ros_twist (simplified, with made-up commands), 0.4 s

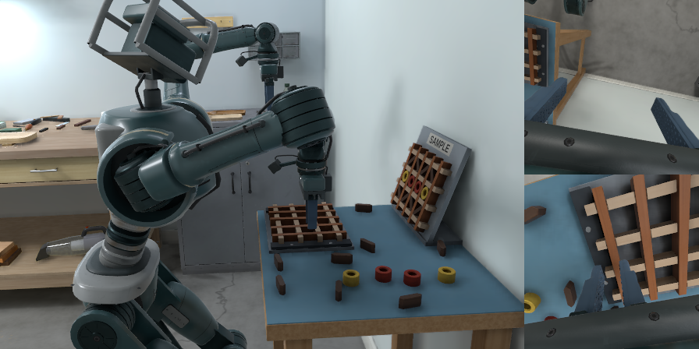R 376 -34 64, 0 -1 -100, 1 100 -1, 21. L 307 394 281, 0 0 -100, 0 100 0, 110. Base. Camera 235 -1035 491, 3 96 -29, 100 -4 -3

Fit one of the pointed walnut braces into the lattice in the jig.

right_twist: {linear: {x: 0.092, y: -0.154, z: 0.033}, angular: {x: 0.00, y: 0.00, z: -0.28}}
right_gripper: {position: 0.021}
left_twist: {linear: {x: 0.000, y: 0.000, z: 0.000}, angular: {x: 0.00, y: 0.00, z: 0.00}}
left_gripper: {position: 0.110}
cmd_vel: {linear: {x: 0.000, y: 0.000}, angular: {z: 0.000}}
